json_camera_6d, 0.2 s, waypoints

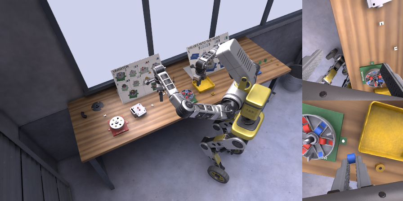R 377 -131 1687, 10 63 77, 63 -64 44, 13. L 68 -50 1448, 9 64 77, -1 -77 64, 110. Base. Camera 1371, -9 -63 -77
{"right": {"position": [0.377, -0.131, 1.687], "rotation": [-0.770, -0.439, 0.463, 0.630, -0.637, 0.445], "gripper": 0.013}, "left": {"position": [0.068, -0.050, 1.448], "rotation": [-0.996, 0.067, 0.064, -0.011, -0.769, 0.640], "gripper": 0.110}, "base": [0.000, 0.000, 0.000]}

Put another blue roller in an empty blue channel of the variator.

{"right": {"position": [0.332, -0.098, 1.669], "rotation": [-0.797, -0.411, 0.443, 0.596, -0.655, 0.464], "gripper": 0.000}, "left": {"position": [0.068, -0.050, 1.448], "rotation": [-0.996, 0.068, 0.064, -0.011, -0.769, 0.639], "gripper": 0.110}, "base": [0.000, 0.000, 0.000]}
